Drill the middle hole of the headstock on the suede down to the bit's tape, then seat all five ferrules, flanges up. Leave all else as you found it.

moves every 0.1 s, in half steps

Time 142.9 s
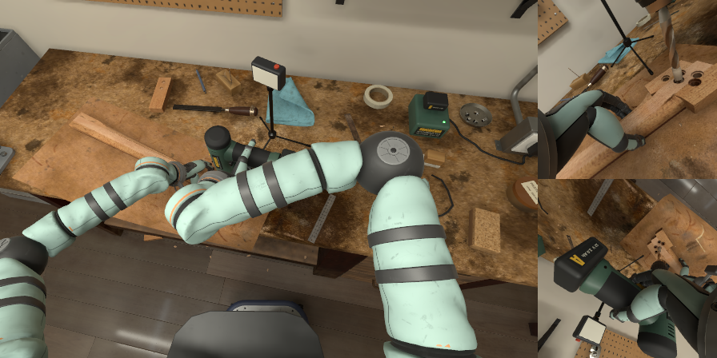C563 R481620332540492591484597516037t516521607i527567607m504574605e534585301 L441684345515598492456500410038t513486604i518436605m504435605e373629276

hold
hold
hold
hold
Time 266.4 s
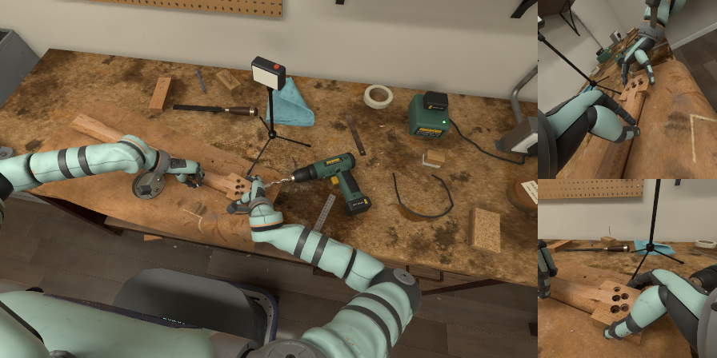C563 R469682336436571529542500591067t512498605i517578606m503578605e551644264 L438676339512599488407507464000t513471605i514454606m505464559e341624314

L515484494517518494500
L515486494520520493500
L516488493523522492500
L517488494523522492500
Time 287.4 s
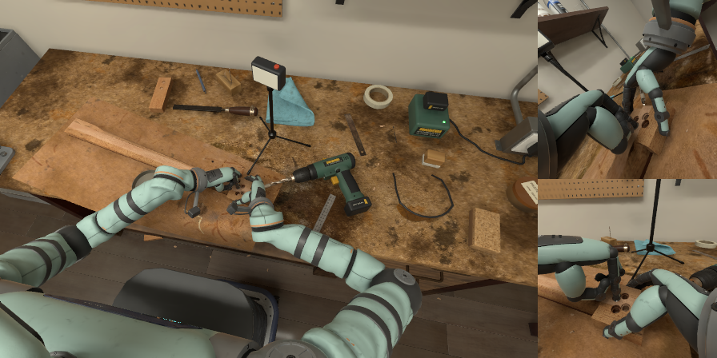C563 R469682336436571529541499591067t513498605i517578606m503578606e551644264 L466679339533594509421533448000t518463568i515460605m505463563e369664292

L501504498
L500506500
R499498497500500500500t500525500i501481500 L499498497500500500500i500499500
L501496498
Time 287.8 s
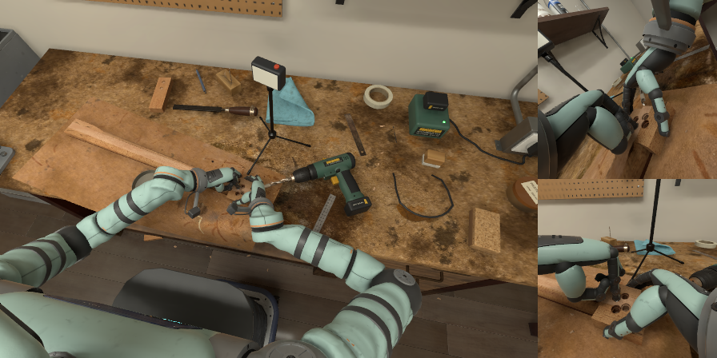C563 R469682336436571530541499591067t513498605i518578606m503578605e551644264 L466679338533594509421533448000t518463568i515461604m505463563e369664292

Li500499500
R498496499 Li500499500
Li500499500
Li500499500
L498500499
L497502498
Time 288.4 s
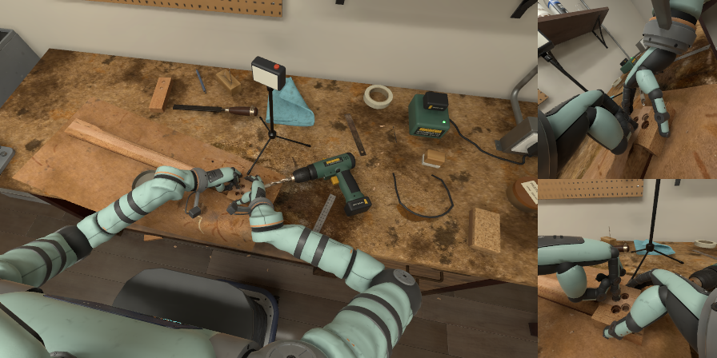C563 R469682336436571530542500591067t512498605i518578606m503578605e550644264 L466679339533594509421533448000t518463568i515462604m505463563e369664292

L497502498
hold
hold
hold
L500506500i499499500
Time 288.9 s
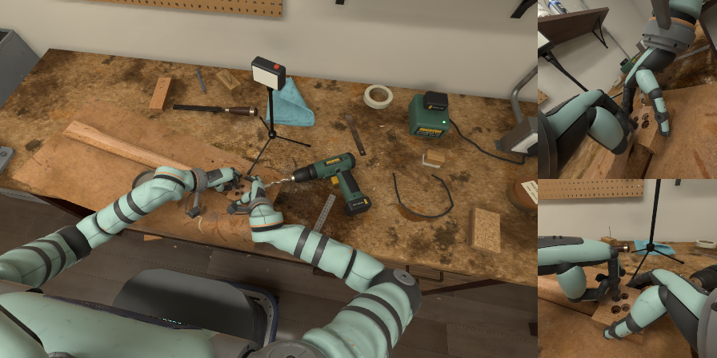C563 R469682336436571529541500591067t512498605i518578606m503578605e550644264 L466679339533594509421533448000t518463568i515462604m505463563e369664292

L501508503
L501510503
hold
Li499497501
hold
Rt502526500i499481500 Li499496501
L499512502i499495502
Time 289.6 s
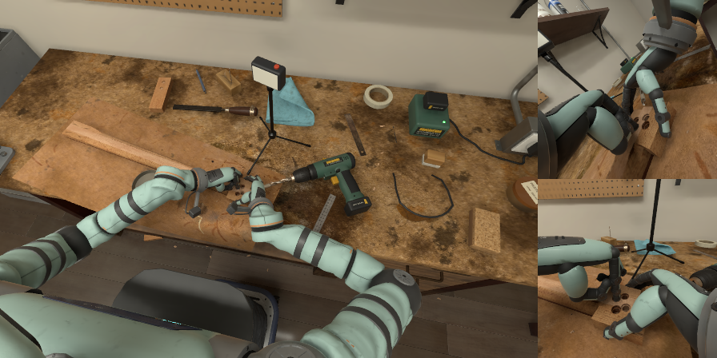C563 R469682336436571529541500591067t512498605i518578606m503578605e550644264 L466679339534594509421533448000t518463568i515463603m505463563e369664292

L501514503i499494502
L501514503
Li498493502
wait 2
L501518503i498490503
L503520504i498489503
Rt503525500
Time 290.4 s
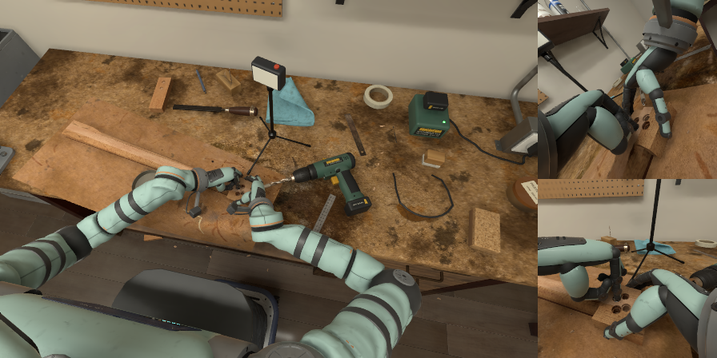C563 R469682336436571529541500591067t511498605i517578606m503578606e550644264 L466680339534594509421534448000t518463568i515463603m505463563e369664293

Li498490502
hold
L502520505
Li498489503
L502524505
L502526505i497488503
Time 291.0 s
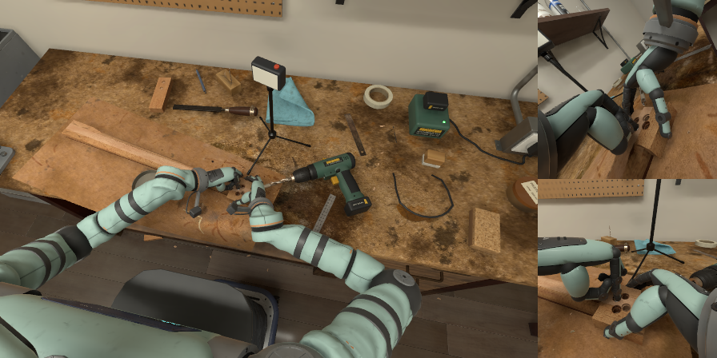C563 R469682336436571529541500591067t512499605i517579606m503579606e550644264 L466680339534593509421534448000t518463568i515464603m505463563e369664293

L502528505i497487503
hold
Li497486503
Li497485503
L502526505
L500516504i497484503
L499506502i497484503
